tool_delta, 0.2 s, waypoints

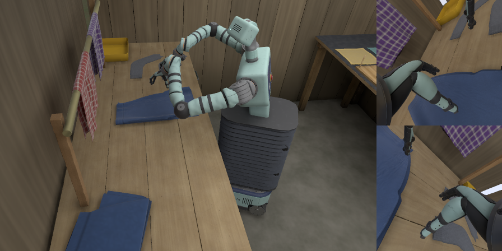R -87 971 1651, 0 100 0, -99 1 13, 81, tips 13 -10 103, 18 89 104, 3 89 105. L -135 972 1482, 0 100 0, 92 0 -40, 81, tips 13 11 103, 18 -88 105, 3 -90 105. Base. Camera 1893, 2 66 75, 100 -4 0

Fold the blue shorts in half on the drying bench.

R500500500t500500500i500501500m500501500 L500500500t500500500i500498499m500500500 B503474567
